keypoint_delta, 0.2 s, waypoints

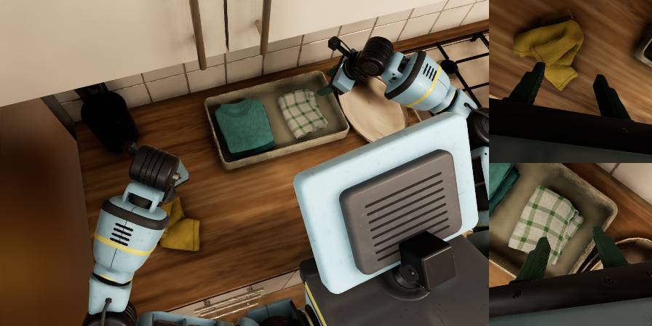R 243 902 677, -36 88 30, 44 -12 89, 59. L -181 825 313, -11 98 17, 84 0 54, 67. Base. Camera 1944, 0 91 42, 100 -1 0

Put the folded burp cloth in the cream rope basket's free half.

R500520521498499486458487498 L500500500 B499500500
